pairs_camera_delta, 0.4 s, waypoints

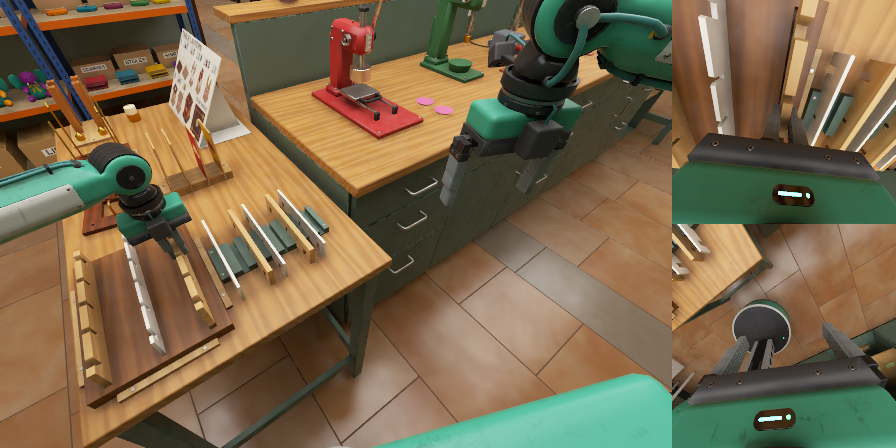R 210 -48 417, 0 70 71, 98 -16 15, 110. L -335 56 638, 7 70 71, 82 -45 36, 12. Base. Camera 571, 0 -70 -72

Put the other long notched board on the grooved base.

R: position x=+0 y=+0 z=+0 | L: position x=-3 y=+4 z=+2 rotation rx=+0.0 ry=+0.1 rz=+0.0 grip=-12 | base forward=+1 left=+0 turn_left=+0.0
